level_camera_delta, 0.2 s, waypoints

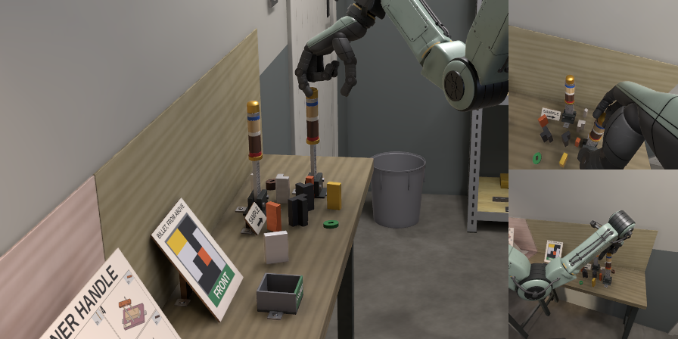R 130 497 1764, -6 92 -38, -91 10 40, 41, tips 19 13 144, 21 94 145, 8 52 89, -13 49 80. Camera 748, -2 36 93, 100 5 0

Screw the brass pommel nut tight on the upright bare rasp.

R490494520500500500503t500501499i498506500m500500500r500500500
